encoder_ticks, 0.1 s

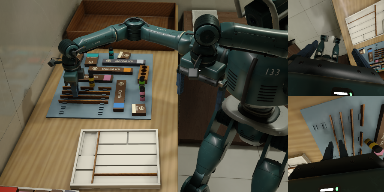R joints 82 87 -81 74 -91 92 41, 370 -627 68, 0 0 -100, -81 -58 0, 19. L joints 140 -1 -109 64 -38 98 -120, 414 -44 348, 0 0 -100, 0 -100 0, 110. Torso joints 373. Base. Camera 1110 297 956, -62 -48 -62, -61 80 0
2985,3042,1132,2888,1016,3094,2513,19,3638,2037,806,2776,1619,3159,681,110,373,0,0,2048

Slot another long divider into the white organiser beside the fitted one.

2983,3043,1130,2888,1017,3090,2513,19,3638,2037,806,2776,1619,3159,681,110,373,0,0,2048
